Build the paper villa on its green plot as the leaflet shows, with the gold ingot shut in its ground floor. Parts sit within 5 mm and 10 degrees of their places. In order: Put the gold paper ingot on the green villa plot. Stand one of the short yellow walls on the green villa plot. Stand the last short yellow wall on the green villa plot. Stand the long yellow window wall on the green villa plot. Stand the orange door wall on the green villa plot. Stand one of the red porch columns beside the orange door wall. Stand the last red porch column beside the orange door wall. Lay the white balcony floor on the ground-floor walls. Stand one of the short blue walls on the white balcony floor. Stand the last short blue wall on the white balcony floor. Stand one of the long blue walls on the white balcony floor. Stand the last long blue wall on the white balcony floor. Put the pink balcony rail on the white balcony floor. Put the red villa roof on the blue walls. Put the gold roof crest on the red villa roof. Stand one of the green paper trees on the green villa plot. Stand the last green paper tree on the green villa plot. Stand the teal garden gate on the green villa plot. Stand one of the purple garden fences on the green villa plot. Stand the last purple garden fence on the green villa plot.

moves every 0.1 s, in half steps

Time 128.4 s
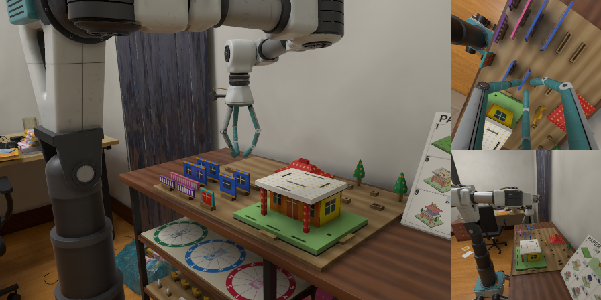C515 R508573512498600497576504565022t500483699i515508699m485509700e541485433

hold
hold
hold
hold
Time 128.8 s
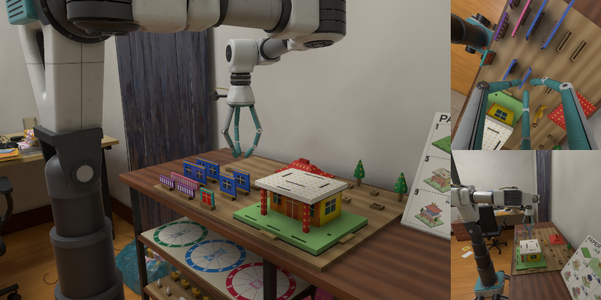C515 R509573510497600498576503565022t500483699i515508699m485509700e543485431

hold
hold
R498514500
R500528498
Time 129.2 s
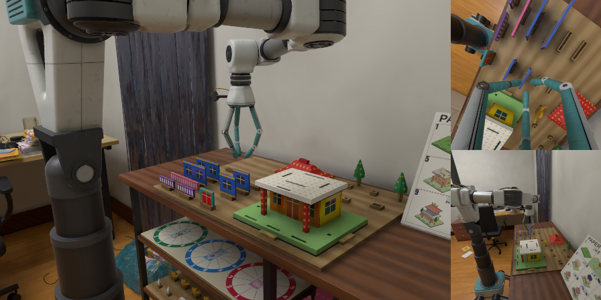C515 R509574510497600498576504565022t500483699i515508699m485509700e543485431

R500536496
R500534498
R498524498
R498516500
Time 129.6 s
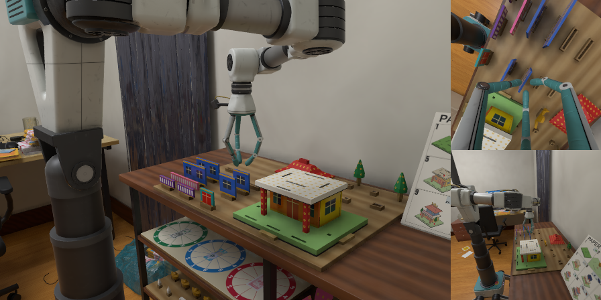C515 R509580510497600498576504565022t500483699i515508699m485509700e542488431

R498508500
hold
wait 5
R498498498
hold
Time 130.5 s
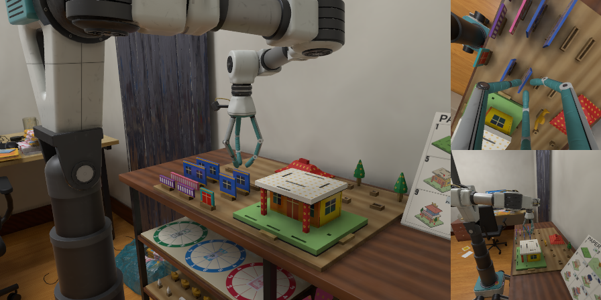C515 R509581510497600498576504565022t500483699i515508699m485509700e542489431

hold
hold
hold
R498510500
R498522498
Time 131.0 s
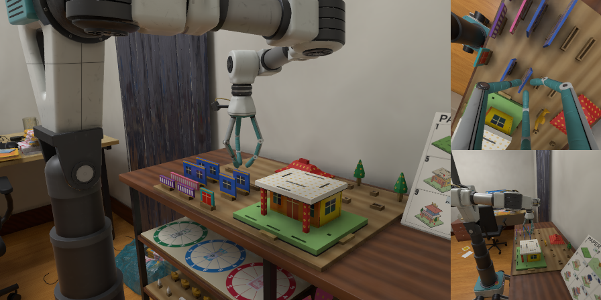C515 R509581510497600498576504565022t500483699i515508699m485509700e542489431

R498536498
R498540498
R498538500
R498532500
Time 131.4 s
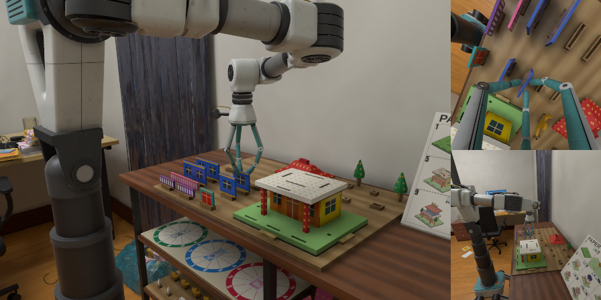C515 R510587509497600497576504565022t500483699i515508699m485509700e542492431

R498520500
hold
hold
Rt500502500i498499500m503498500
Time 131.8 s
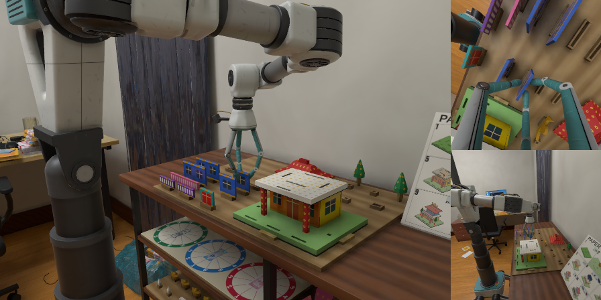C515 R510590510497600498576504565022t500483699i515508699m485509700e541494431

Rt500505500i496498500m505497500
Ri496498500
Rt500505500i496498500m505497500
Rt500505500i496498500m505497500
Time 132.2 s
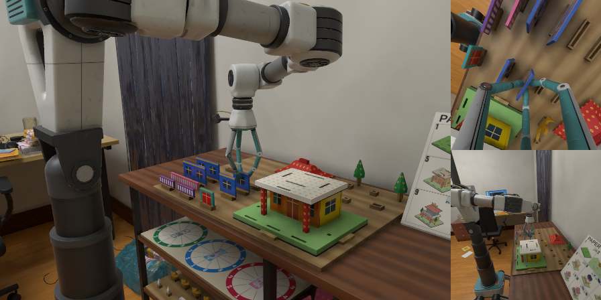C515 R510590509497600498576504565011t500488700i511506699m491505700e541494431

Rt500505500i496498500m505497500
Rt500499500i496497500m500500499
Ri495497499
Rt500499499i495496499
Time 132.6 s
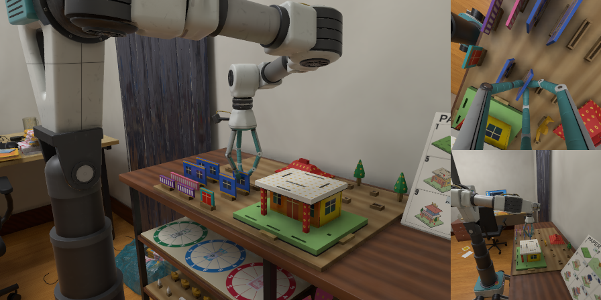C515 R510590509497600498576504565008t500487700i507504700m492505699e541494431

Rt500503499i499499499m501499500
Rt500508498i495497498m507496498
Rt500511496i492494496m511493496
Rt500509497
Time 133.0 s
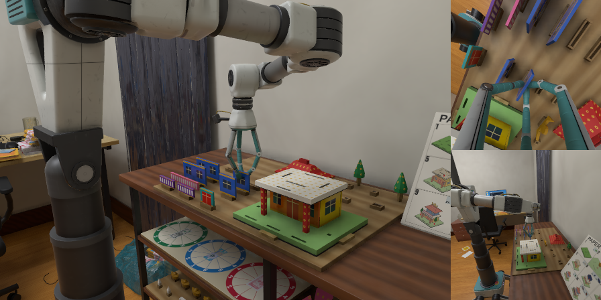C515 R510590509497600498576504565003t500490699i505505699m495505699e541494431

Ri492492496m507494497
Ri491493496m508494497
hold
hold
R496482500
